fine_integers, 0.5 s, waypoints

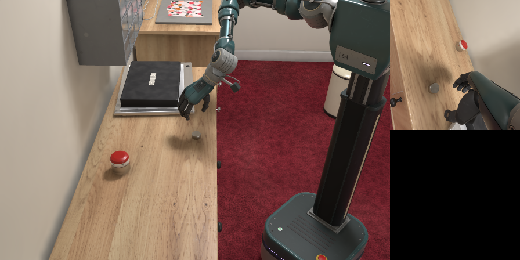R 405 -386 85, -10 -24 -96, 98 -17 -6, 58, tips 15 10 124, 21 83 125, 4 83 125, -12 84 121, -28 86 109. Camera 1214 489 911, -54 -59 -60, -73 68 0
40451,-38603,8549,22858,19408,-3577,5787,1521,1031,12429,2126,8318,12541,375,8317,12517,-1248,8414,12142,-2781,8628,10877

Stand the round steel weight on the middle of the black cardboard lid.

42525,-35674,3472,26974,15889,11,5755,1522,1000,12396,2103,8344,12548,455,8236,12532,-1239,8348,12103,-2781,8631,10875
